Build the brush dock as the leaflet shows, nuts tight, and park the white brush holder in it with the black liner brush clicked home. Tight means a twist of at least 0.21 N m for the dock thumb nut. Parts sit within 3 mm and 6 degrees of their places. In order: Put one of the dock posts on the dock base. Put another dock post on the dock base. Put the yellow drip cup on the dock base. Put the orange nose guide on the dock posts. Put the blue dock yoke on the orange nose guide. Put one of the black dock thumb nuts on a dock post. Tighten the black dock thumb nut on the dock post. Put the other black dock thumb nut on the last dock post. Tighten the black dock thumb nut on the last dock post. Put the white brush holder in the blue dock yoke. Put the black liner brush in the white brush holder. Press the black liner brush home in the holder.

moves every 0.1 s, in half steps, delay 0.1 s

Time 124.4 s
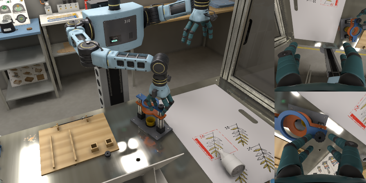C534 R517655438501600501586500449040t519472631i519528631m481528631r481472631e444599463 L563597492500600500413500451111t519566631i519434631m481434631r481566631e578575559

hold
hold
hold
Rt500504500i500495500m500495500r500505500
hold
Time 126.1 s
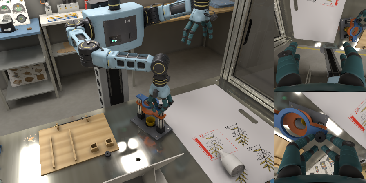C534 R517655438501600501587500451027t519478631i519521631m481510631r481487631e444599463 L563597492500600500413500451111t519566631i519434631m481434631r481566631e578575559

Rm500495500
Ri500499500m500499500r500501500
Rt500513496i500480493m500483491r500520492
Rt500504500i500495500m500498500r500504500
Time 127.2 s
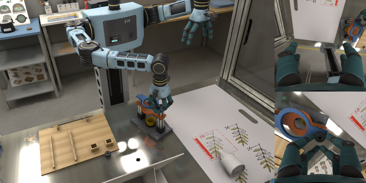C534 R517656438501600501587500451023t519480631i519519631m481505631r481493631e444599463 L563597492500600500413500451111t519566631i519434631m481434631r481566631e578575559

Rt500531482i500456468m500458460r500541462
R496498502500508500500i500456468
R490498507500548500500t499530484m500459461
R487498513500596500500
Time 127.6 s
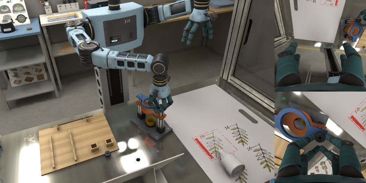C534 R517656438501600501584500445020t519482629i519518630m481503630r481494630e444599463 L563597492500600500413500451111t519566631i519434631m481434631r481566631e578575559

R483498517500634500500
R485498521502650500500
R488498523502656500500
R494498526502656498500
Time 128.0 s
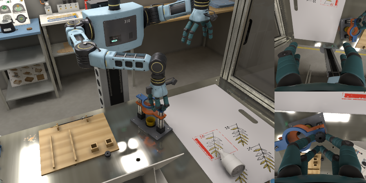C534 R515656441501600500523500403020t518482629i519518630m481503630r481494630e440599462 L563597492500600500413500451111t519566631i519434631m481434631r481566631e578575559

R500498526502658498500
R504498526502658498500
R510498523504658500500
R513498521504658500500
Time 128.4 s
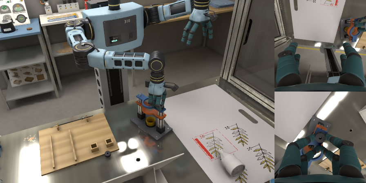C534 R516656444502600500449501414020t518482629i519518630m481503630r481494630e439599461 L563597492500600500413500451111t519566631i519434631m481434631r481566631e578575559

R517500517502656500500
R519500511502656500500
R520500507502658500500
R522498501502658498500
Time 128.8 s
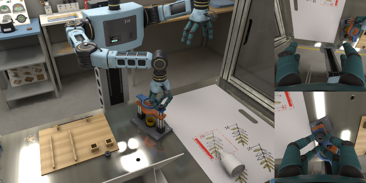C534 R519656447502600500400502493020t518482629i519518630m481503630r481494630e443600463 L563597492500600500413500451111t519566631i519434631m481434631r481566631e578575559

R522498495500658498500
R519498491500658498500t501529484i499455467
R515500487500658500500
R511500483502654500500
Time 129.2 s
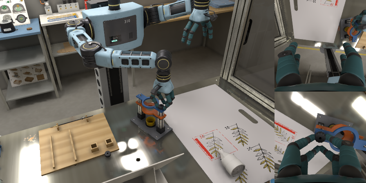C534 R523656445502600499431502572020t518482629i519518630m481503630r481494630e447600465 L563597492500600500413500451111t519566631i519434631m481434631r481566631e578575559

R507500484502634500500
R503500486500610498500
R499500490500584498500
R497500492500566498500i499456467
